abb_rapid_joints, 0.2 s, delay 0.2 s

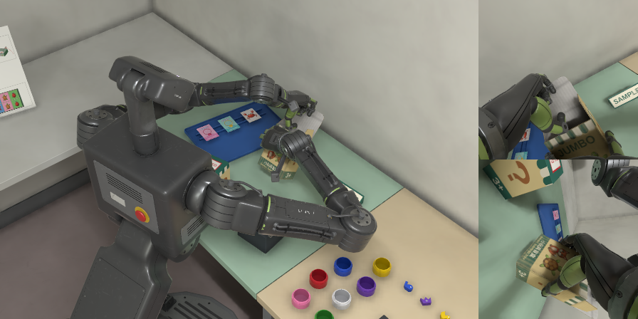R joints 64 55 -68 125 64 -48 -33, 456 -101 135, 59 4 -80, -2 100 3, 96, tips 16 -12 123, 21 105 124, 4 101 126, -13 100 122, -28 105 102. L joints 74 2 -65 88 32 -86 63, 544 -117 198, 13 -15 -98, -97 18 -16, 29, tips 15 -16 107, 16 -78 107, 6 -43 73, -10 -41 64, -21 -39 58. Torso joints 365. Base. Camera -682 -845 1396, 57 45 -69, 61 -79 -2
T_ROB_R: MoveAbsJ [63.6,55.4,-68.5,125.5,64.5,-47.8,-32.8], vmax, fine, tool0;
T_ROB_R: g_MoveTo 96.0;
T_ROB_R: Set_thumb [16.2,-12.4,122.9];
T_ROB_R: Set_index [21.4,105.4,123.7];
T_ROB_R: Set_middle [3.7,101.1,125.6];
T_ROB_R: Set_ring [-12.7,100.3,121.8];
T_ROB_R: Set_little [-28.1,104.6,102.1];
T_ROB_L: MoveAbsJ [74.2,2.0,-65.4,88.3,32.5,-86.3,63.4], vmax, fine, tool0;
T_ROB_L: g_MoveTo 29.2;
T_ROB_L: Set_thumb [15.3,-16.3,107.1];
T_ROB_L: Set_index [16.0,-77.7,107.2];
T_ROB_L: Set_middle [6.3,-43.4,72.9];
T_ROB_L: Set_ring [-9.8,-40.8,63.9];
T_ROB_L: Set_little [-21.4,-39.4,58.0];
Set_torso [365.3];
Set_base [0.0,0.0,0.0];

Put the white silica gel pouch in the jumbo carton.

T_ROB_R: MoveAbsJ [63.6,55.5,-68.4,125.4,64.6,-47.7,-32.8], vmax, fine, tool0;
T_ROB_R: g_MoveTo 86.0;
T_ROB_R: Set_thumb [14.7,-1.1,125.8];
T_ROB_R: Set_index [20.6,97.4,125.8];
T_ROB_R: Set_middle [3.1,94.7,125.8];
T_ROB_R: Set_ring [-12.6,98.3,122.2];
T_ROB_R: Set_little [-28.2,104.7,102.3];
T_ROB_L: MoveAbsJ [76.5,1.8,-63.3,87.9,34.6,-88.1,61.9], vmax, fine, tool0;
T_ROB_L: g_MoveTo 26.1;
T_ROB_L: Set_thumb [15.9,-17.1,106.3];
T_ROB_L: Set_index [15.7,-76.8,107.5];
T_ROB_L: Set_middle [6.3,-43.9,73.9];
T_ROB_L: Set_ring [-9.8,-40.6,65.8];
T_ROB_L: Set_little [-21.2,-39.3,60.0];
